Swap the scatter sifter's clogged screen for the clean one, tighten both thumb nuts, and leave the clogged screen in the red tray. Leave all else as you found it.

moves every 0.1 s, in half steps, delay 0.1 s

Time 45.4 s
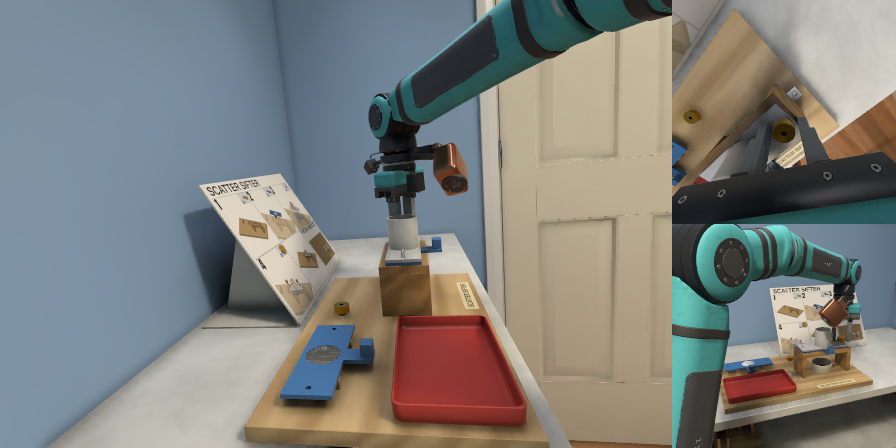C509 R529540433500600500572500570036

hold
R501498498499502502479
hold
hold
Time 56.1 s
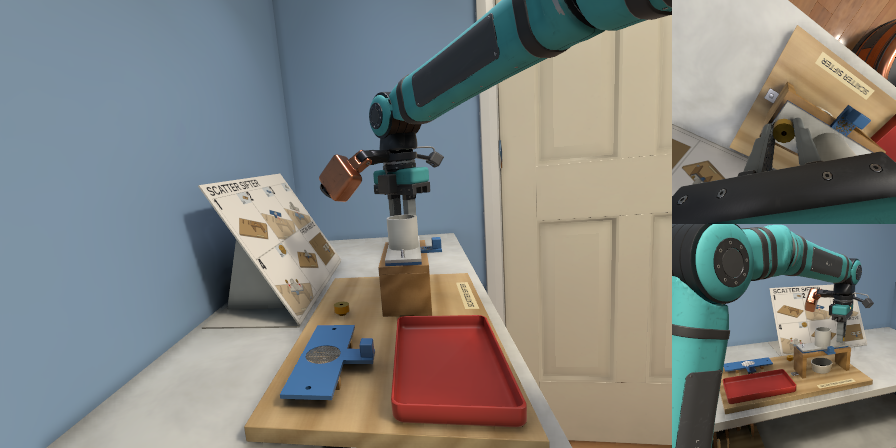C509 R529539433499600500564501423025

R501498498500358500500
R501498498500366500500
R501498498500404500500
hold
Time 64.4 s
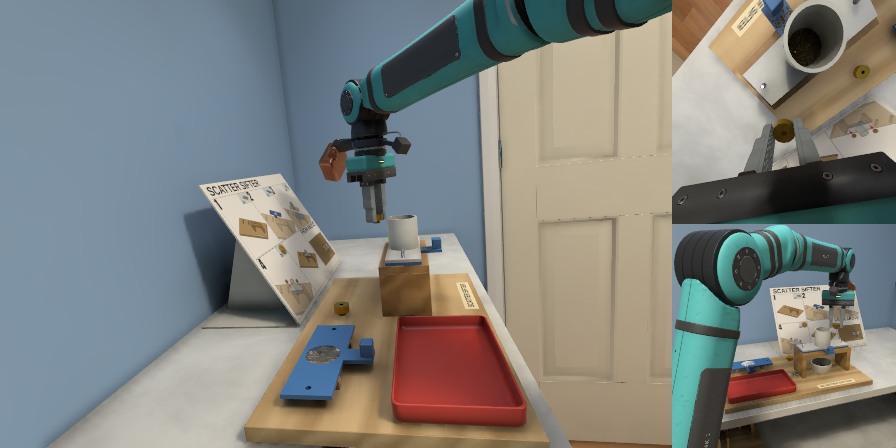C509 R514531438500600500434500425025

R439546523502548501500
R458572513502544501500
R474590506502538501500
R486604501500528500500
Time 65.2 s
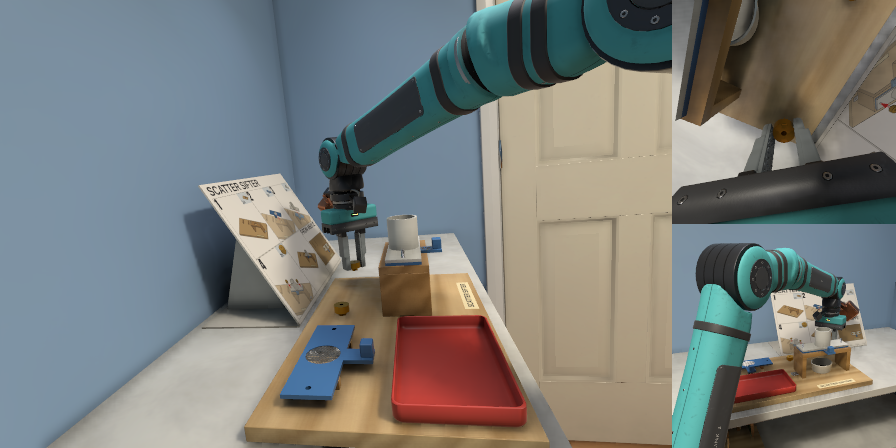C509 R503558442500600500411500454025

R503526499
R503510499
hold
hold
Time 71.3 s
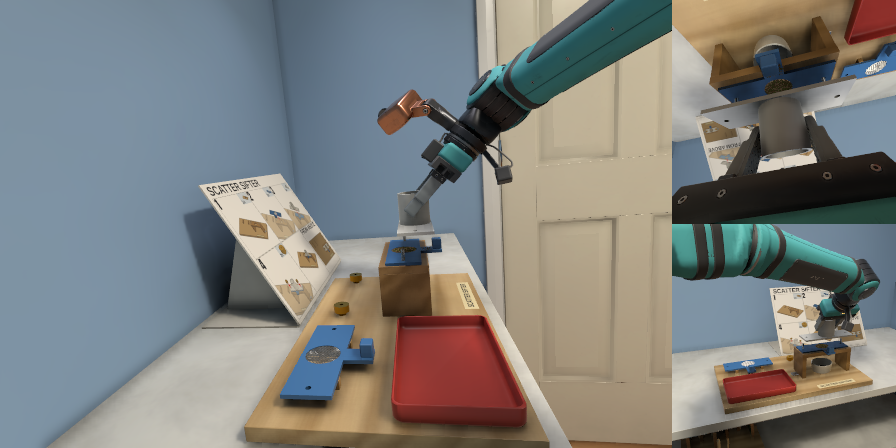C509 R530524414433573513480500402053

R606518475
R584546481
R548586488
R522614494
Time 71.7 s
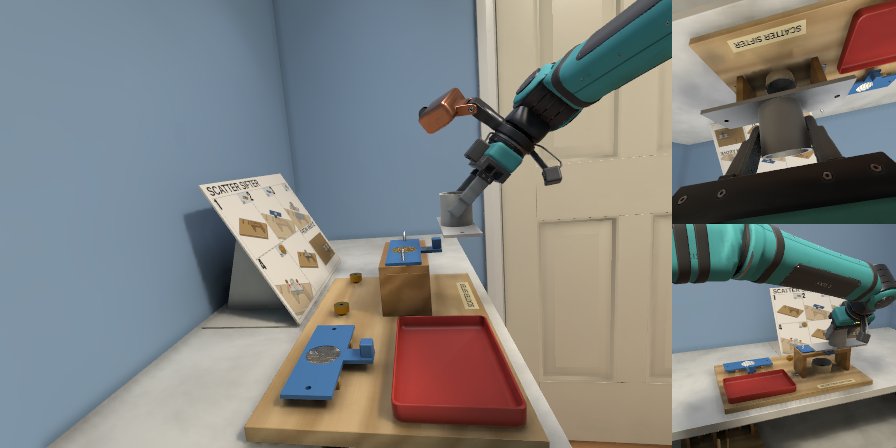C509 R547528411433573513480500402053

R502628497
R494626499
R491604500
R491578500
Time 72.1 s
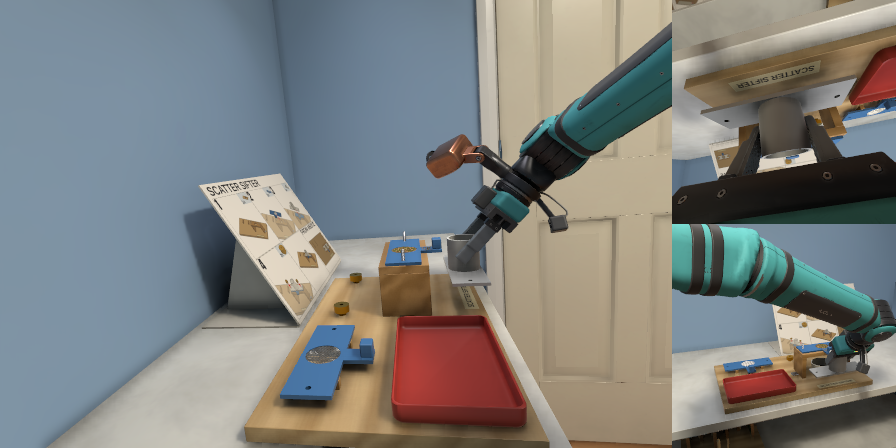C509 R548549411433573513481499402053

R494548499
R497526498
R499512497
R499502497
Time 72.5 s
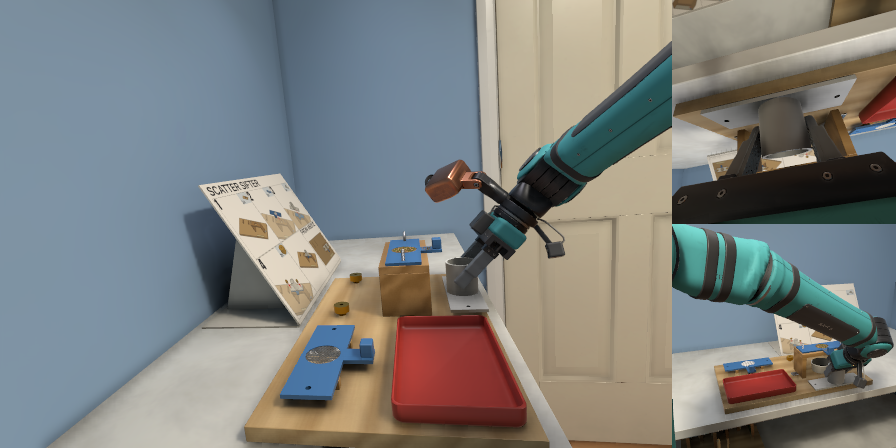C509 R547557411433573513480499402053

hold
hold
hold
R499498497500500500521
hold
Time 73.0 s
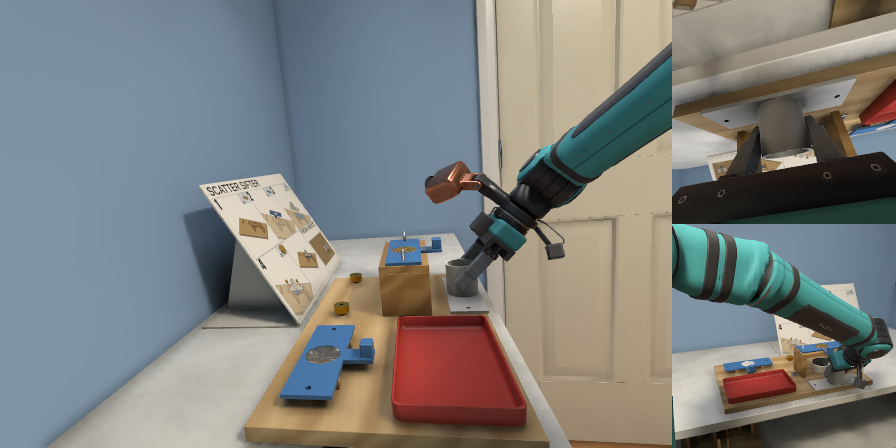C509 R547558411433573513480500402053

hold
hold
R501490498
R505474499
R508448498
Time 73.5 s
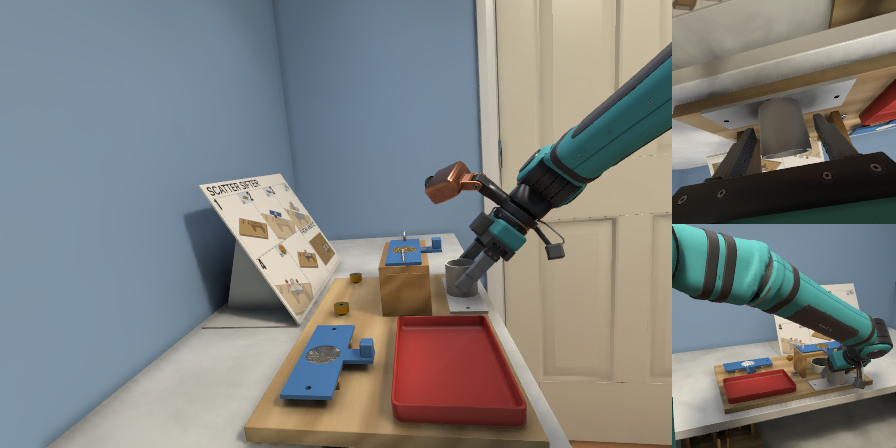C509 R547558411433573513480499402074

R509418496
R499402497
R484396500501500498500
R473410503501500498462
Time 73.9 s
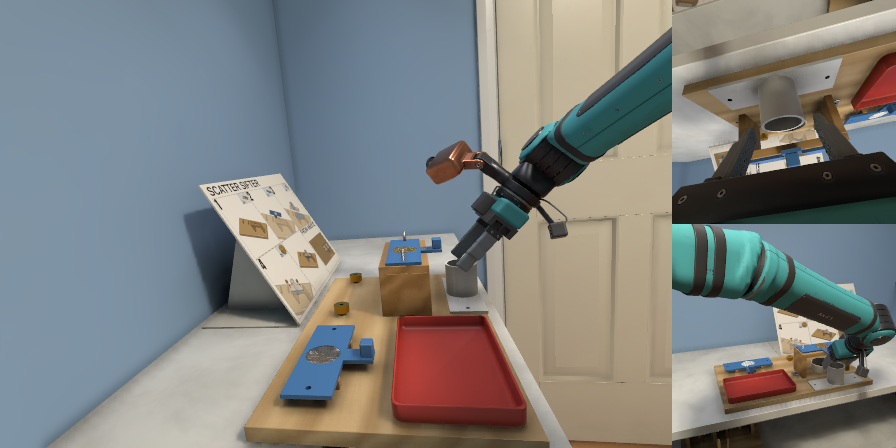C509 R548547410433573513480499402074

R472430505
R480456503
R488476500500500500500
hold
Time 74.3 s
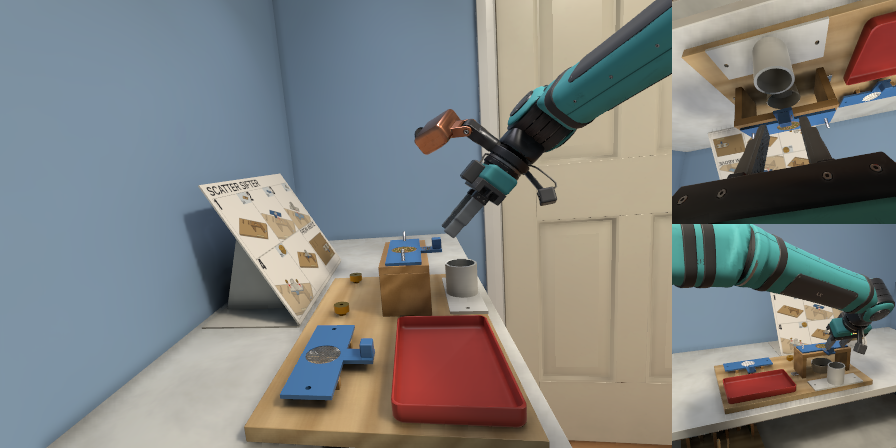C509 R544534411434574513480500402036

hold
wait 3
R493506501
R485516503
R475526504
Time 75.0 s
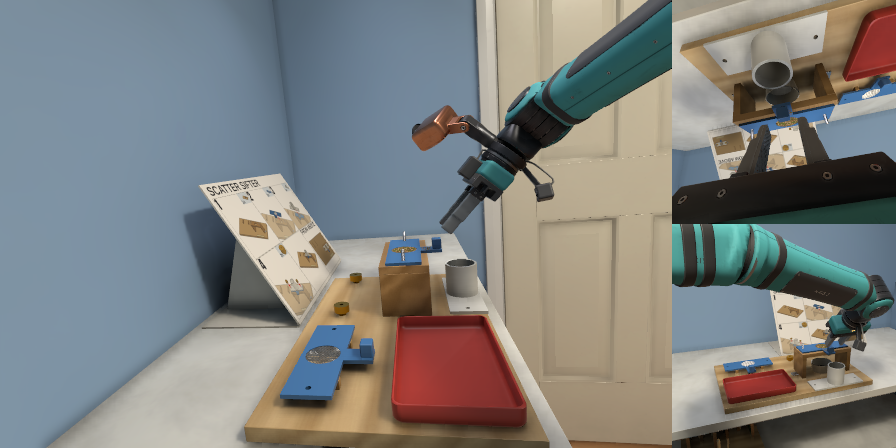C509 R543533411434574513480500402036

R470530504
R476526502
R481518501
hold
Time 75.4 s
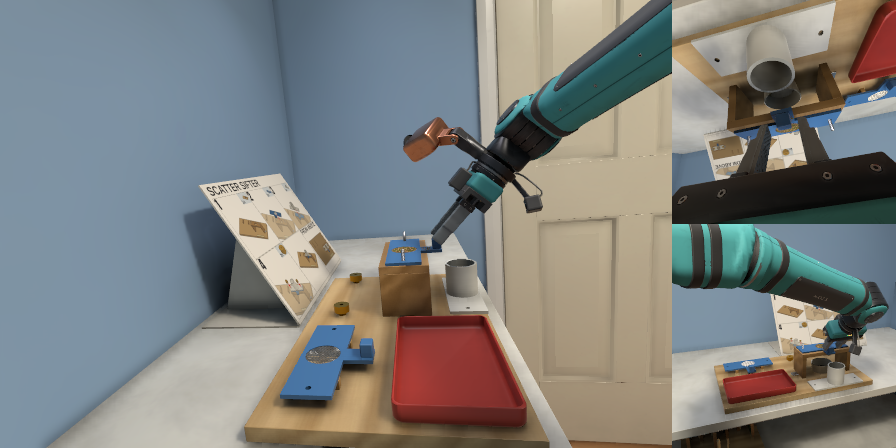C509 R539538412434574513480500402036

hold
hold
R501498498500500500464
hold
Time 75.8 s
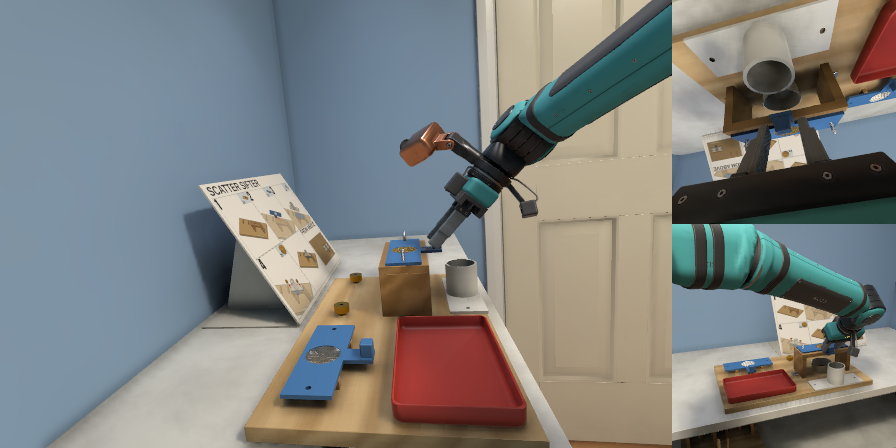C509 R537540412434574513480500402036

hold
hold
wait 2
R501492498
R501486498
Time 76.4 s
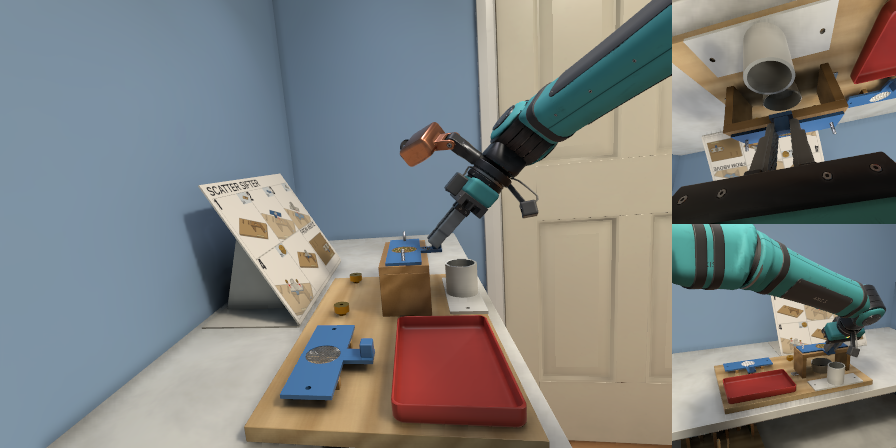C509 R538540412434574513480500402017

R499472497
R499462497
R499454497
R499450495
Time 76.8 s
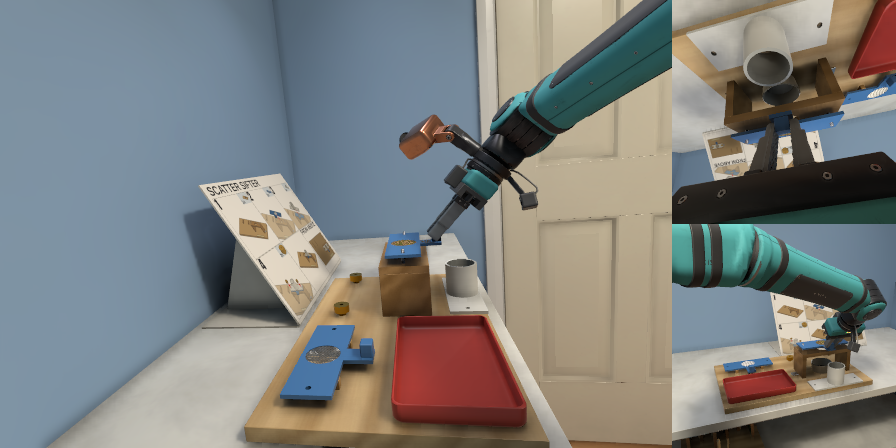C509 R538535412434574513480500402017

R497454480
R496462459
R495476424
R493488395
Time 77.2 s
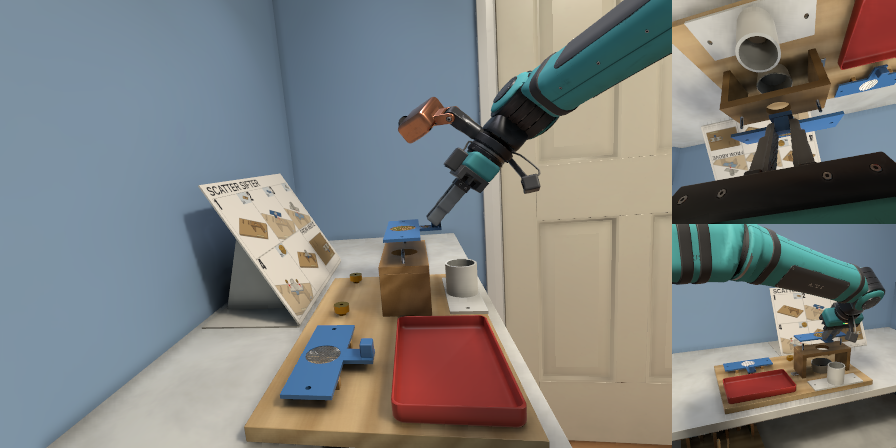C509 R537529409434574513480500402017

R490496372
R488500360
R487504357
R490508361
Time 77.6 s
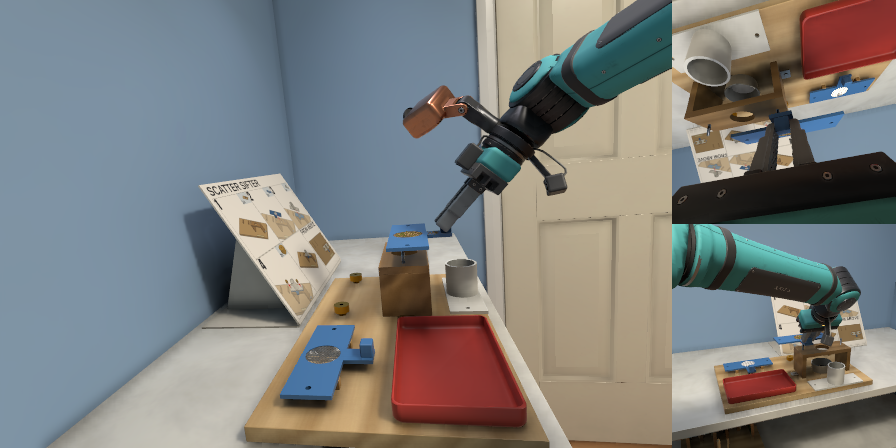C509 R536528388434574513480500402017

R490524368
R491542378
R492564389
R493578399
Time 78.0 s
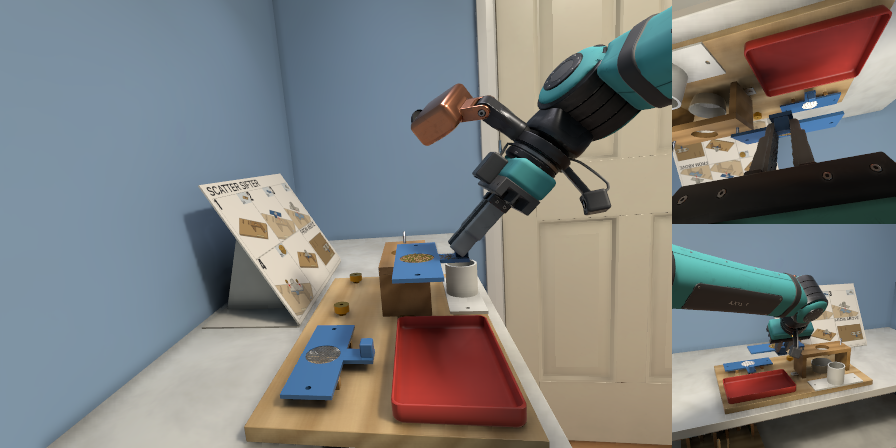C509 R534533366434574513480500402017

R495586419
R496582438
R500566463
R501546482
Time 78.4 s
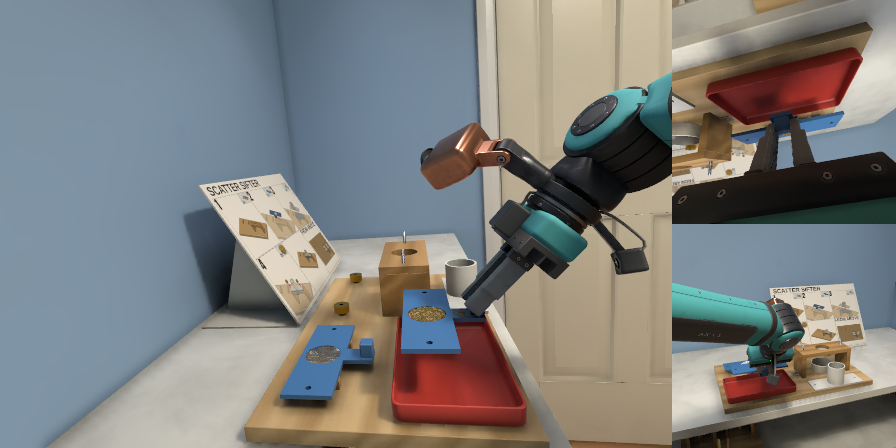C509 R533547354434574513480500402017

R501524494
hold
R501502498
hold
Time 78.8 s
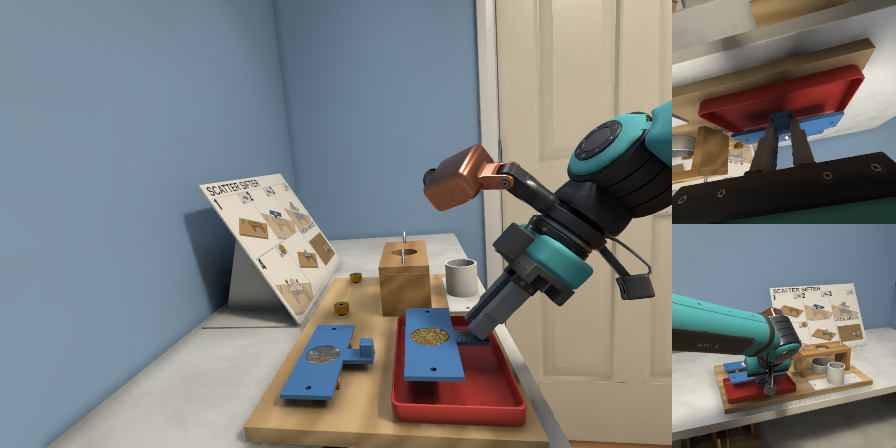C509 R533552352434574513480500402017

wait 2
R501508498
R501518498
R501532498
R503538499500498500500
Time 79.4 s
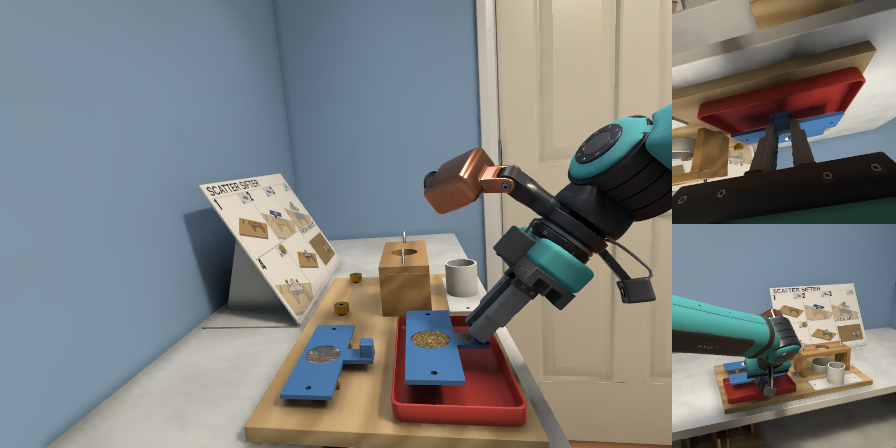C509 R533553352434574513480500402017

R503534499
R501524498
R501512498
hold
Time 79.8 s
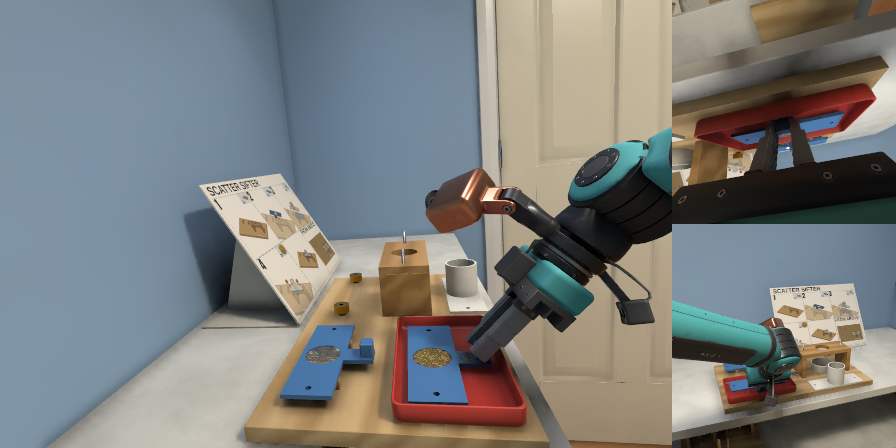C509 R533559352434574512481500402017

hold
hold
R501498498500500500517
hold
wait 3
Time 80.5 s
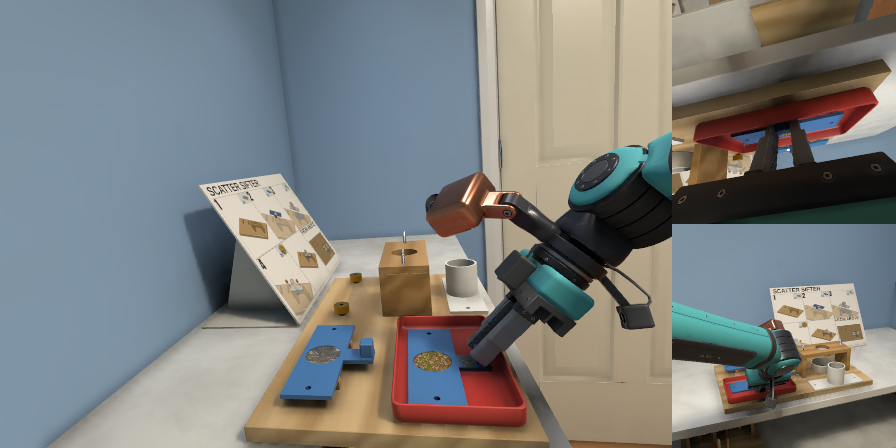C509 R533560352434574512481500402017

hold
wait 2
R501496498
R501486498
R498474499
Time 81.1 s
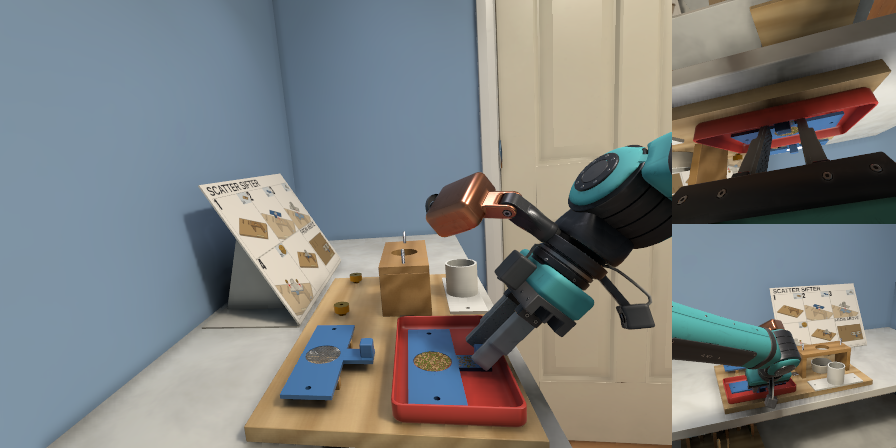C509 R533560352434574512481500402034

R490456501
R476442505
R453444510
R430458513
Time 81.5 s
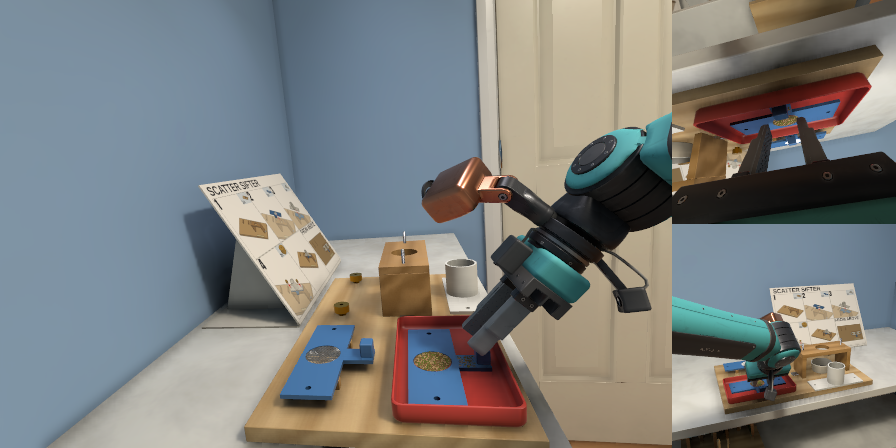C509 R532554352434574512481500402034

R407474518500500500500
R396484521500502500506
R401496520
R415504516
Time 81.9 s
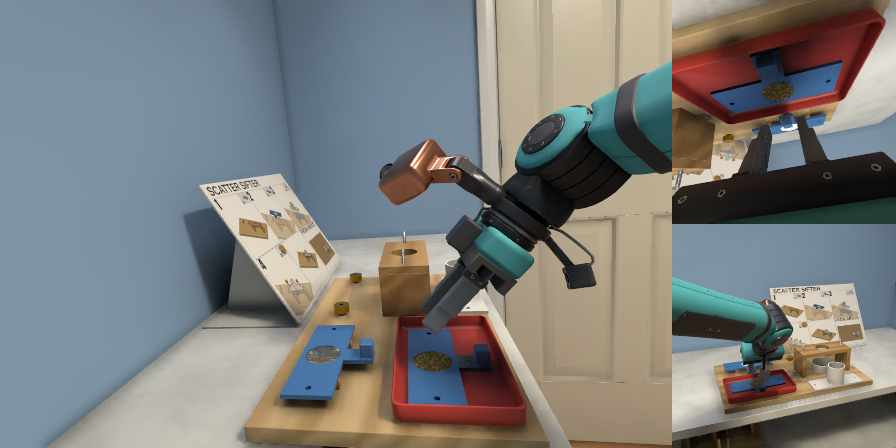C509 R518549355435575512481500402039

R443510511500500500500
R467510506
R487508502
hold
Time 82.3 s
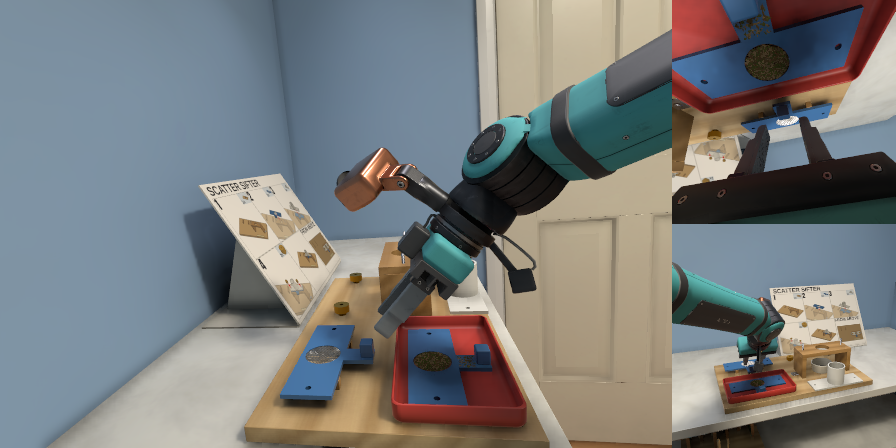C509 R507550358435575513480500402040

hold
hold
R493508501
R485518503
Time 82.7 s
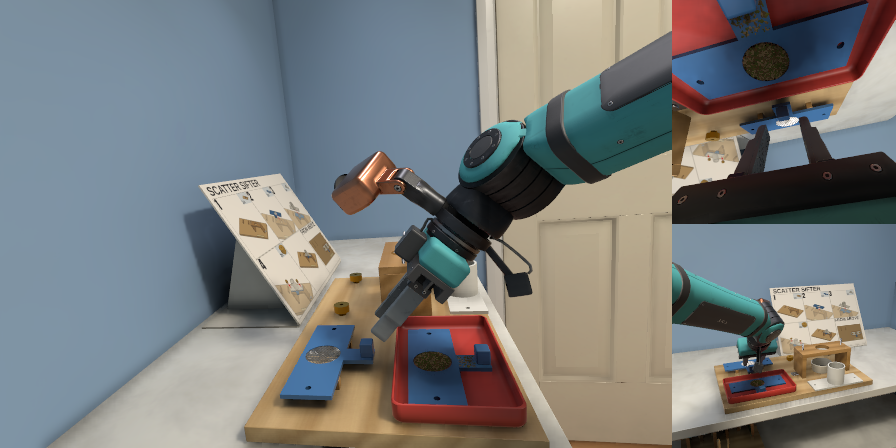C509 R506551358435575513480500402040

R475528504
R470534504
R475528504502500501500
R483520502
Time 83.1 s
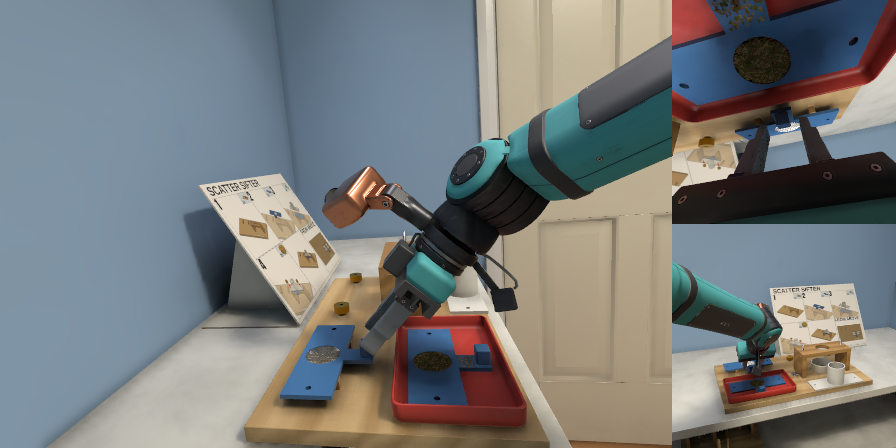C509 R502556358435575513480500402040

R491510500
hold
hold
R500498500500500500460
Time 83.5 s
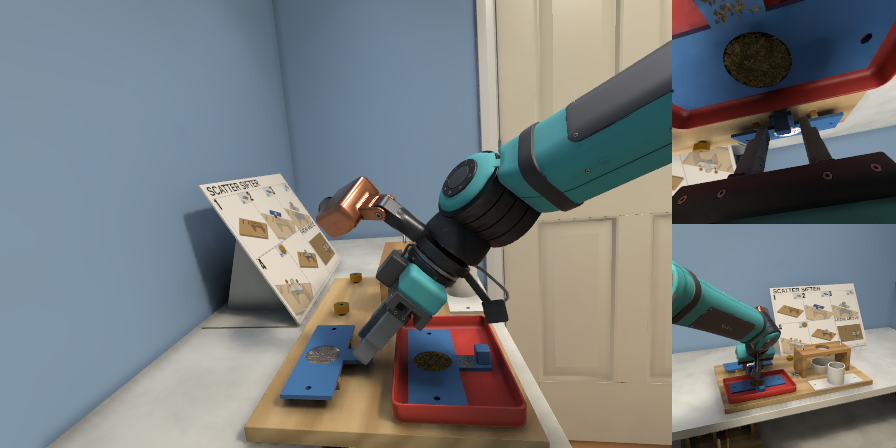C509 R500558359435575513480500402040

hold
hold
hold
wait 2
R503488499
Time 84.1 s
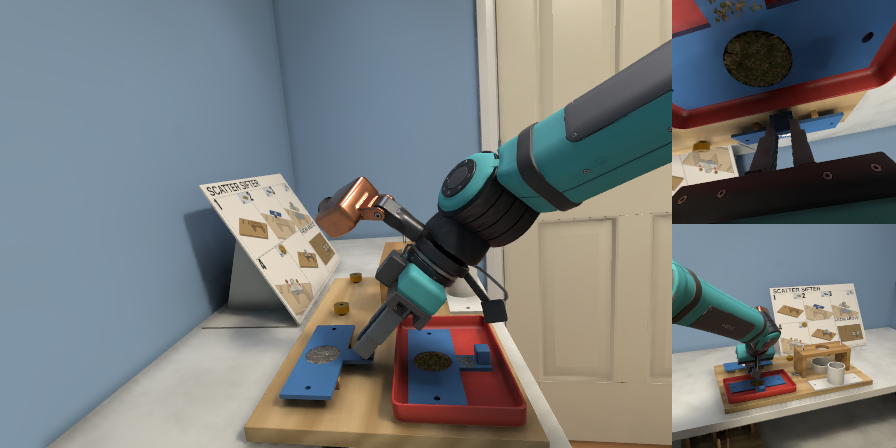C509 R500558359435575513480500402017

R504474500
R510444506
R518416513
R530392524
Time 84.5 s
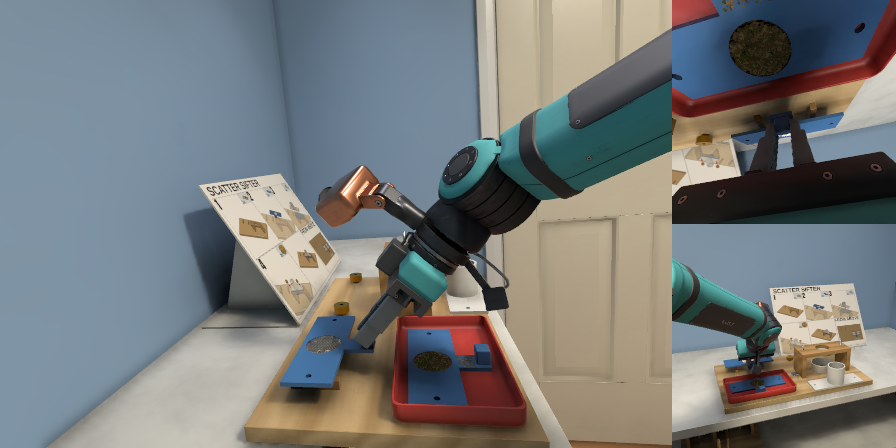C509 R501553360435575513480500402017

R538380533
R550386549
R557406565500498500500
R566436586
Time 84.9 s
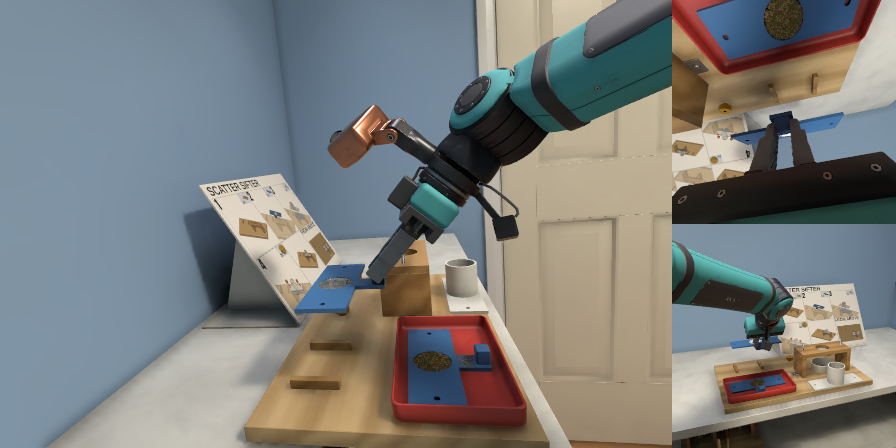C509 R508534366435575513481500402017

R572464603
R578480614
R580490619
R581492620
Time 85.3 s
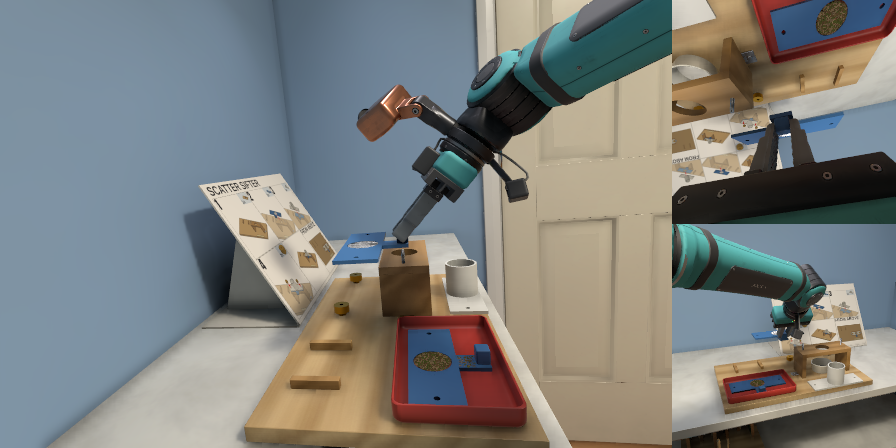C509 R519528383434575512482500402017

R580494622
R576500617
R569508606
R553518581
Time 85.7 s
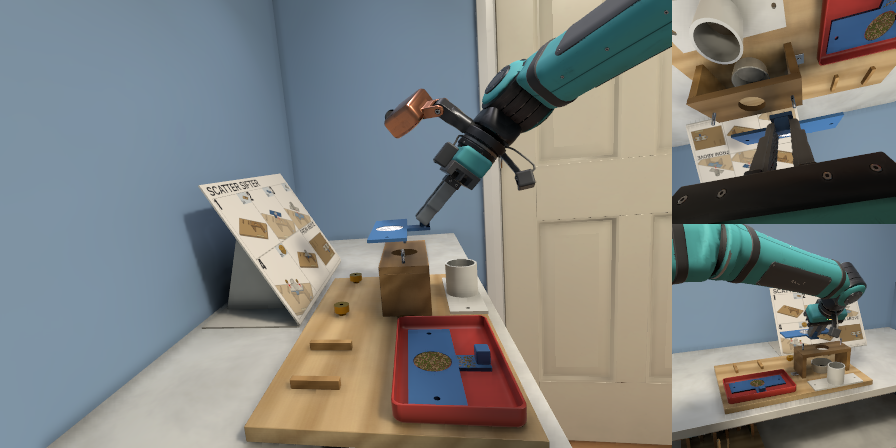C509 R532527403435575512482500402017

R536526555
R516526528
R507520511
R502510501
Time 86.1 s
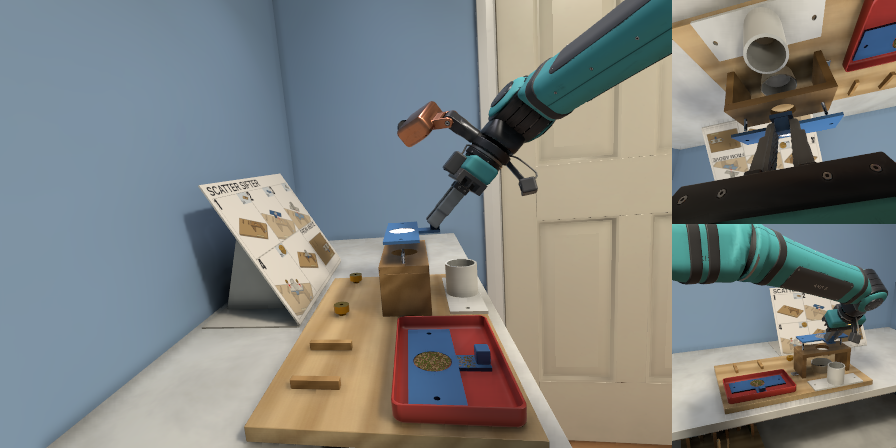C509 R538531412435575512482500402017

hold
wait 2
R499500497
hold
R501502498
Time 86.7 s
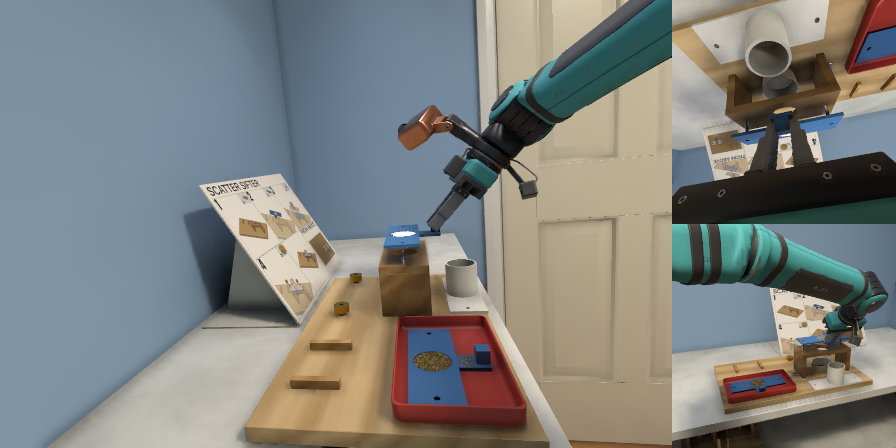C509 R538532413435575512481500402017

R501504498
R501508498
R499510497
R499510497
